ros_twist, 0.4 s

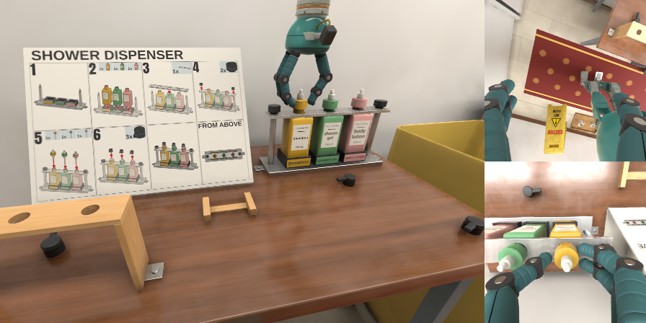R 569 -378 167, 1 1 -100, 23 97 1, 34, tips 0 -26 145, 12 25 146, -12 26 146. L 343 380 352, 0 0 -100, 0 -100 0, 126, tips 0 75 145, 12 -74 147, -12 -74 147. Base. Head -27 27. Camera 190 -42 264, 79 -40 -45, -45 -89 0

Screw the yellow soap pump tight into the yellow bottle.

right_twist: {linear: {x: 0.004, y: 0.001, z: 0.002}, angular: {x: -0.01, y: -0.02, z: 2.02}}
right_gripper: {position: 0.036}
right_thumb: {thumb_x: 0.000, thumb_y: -0.002, thumb_z: 0.000}
right_index: {index_x: 0.000, index_y: 0.002, index_z: 0.000}
right_middle: {middle_x: 0.000, middle_y: 0.000, middle_z: 0.000}
left_twist: {linear: {x: 0.000, y: 0.000, z: 0.000}, angular: {x: 0.00, y: 0.00, z: 0.00}}
left_gripper: {position: 0.126}
left_thumb: {thumb_x: 0.000, thumb_y: 0.000, thumb_z: 0.000}
left_index: {index_x: 0.000, index_y: 0.000, index_z: 0.000}
left_middle: {middle_x: 0.000, middle_y: 0.000, middle_z: 0.000}
cmd_vel: {linear: {x: 0.000, y: 0.000}, angular: {z: 0.000}}
head: {pan: 0.00, tilt: 0.00}
